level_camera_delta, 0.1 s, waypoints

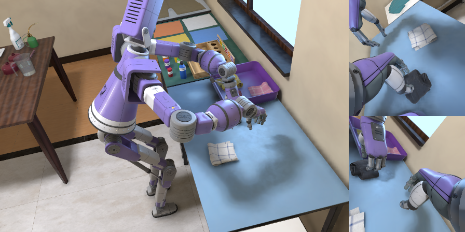R 245 980 1000, 2 100 2, 69 -3 72, 37, tips 15 21 124, 21 73 125, 4 73 125, -13 73 122. L 163 1032 1175, -5 98 21, -30 -22 93, 39, tips 15 -21 124, 21 -75 125, 4 -76 125, -12 -76 122. Base. Camera 1876, -9 66 75, 99 13 0

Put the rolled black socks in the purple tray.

R500501500500501499500t500500500i500499500m500500500r500499500 L500515500502500500495t500494499i500503499m500503499r500502500 B500500500
